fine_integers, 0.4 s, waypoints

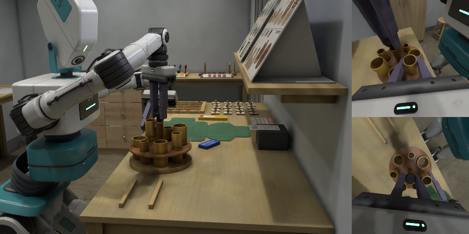R 393 -14 175, 0 0 -100, -72 69 0, 34. L 351 38 119, -14 -81 -57, -98 17 0, 42. Base. Camera 579 -1248 458, -10 97 -23, 99 10 -2
39271,-1442,17518,12353,-28859,-33,3406,35103,3792,11891,14733,-17570,7671,4215,0,0,0

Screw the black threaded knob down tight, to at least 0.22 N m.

39334,-1505,17519,-1018,-31429,42,2406,35104,3790,11896,14731,-17569,7682,3861,-2,0,0
